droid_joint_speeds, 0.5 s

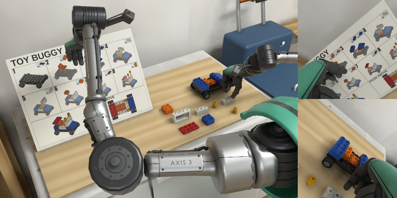R joints 70 43 -72 119 37 -83 69, 494 -76 56, 1 2 -100, 100 4 1, 12, tips 15 28 125, 15 65 126, 6 44 74, -10 41 66, -21 39 59. L joints 87 71 -49 93 76 -86 17, 541 407 284, 0 0 -100, -100 0 0, 96, tips 15 12 123, 21 -106 124, 4 -106 125, -13 -107 122, -28 -104 102. Torso joints 243. Base. Camera -209 610 759, 71 -36 -61, -47 -88 -3

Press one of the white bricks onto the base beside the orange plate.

[-0.01, 0.02, -0.06, -0.01, -0.04, 0.05, 0.03, 0.87, 0.000, 0.000, 0.000, 0.000, 0.000, 0.000, 0.000, 0.000, 0.000, 0.000, 0.000, 0.000, 0.000, 0.000, 0.000, 0.00, 0.00, 0.00, 0.00, 0.00, 0.00, 0.00, 0.00, 0.000, 0.000, 0.000, 0.000, 0.000, 0.000, 0.000, 0.000, 0.000, 0.000, 0.000, 0.000, 0.000, 0.000, 0.000, 0.000, 0.000, 0.000, 0.000]
